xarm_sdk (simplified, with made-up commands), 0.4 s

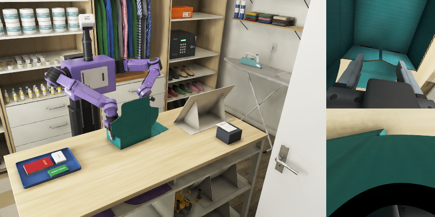R 543 -98 56, 0 13 -99, 1 -99 -13, 44. L 537 115 83, 0 -1 -100, -100 -2 0, 68. Base. Camera 1767 -796 923, -68 59 -44, 64 77 4
right.set_servo_cartesian([542.5, -97.5, 56.1, -172.7, 0.1, 0.8])
right.set_gripper_position(399)
left.set_servo_cartesian([536.5, 114.9, 83.2, -180.0, -0.3, -88.7])
left.set_gripper_position(613)
base.move(0.0, 0.0, 0.0)

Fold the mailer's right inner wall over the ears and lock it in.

right.set_servo_cartesian([544.0, -100.1, 31.5, -189.5, 0.3, 0.7])
right.set_gripper_position(401)
left.set_servo_cartesian([535.7, 116.9, 74.1, -180.3, -0.1, -88.7])
left.set_gripper_position(619)
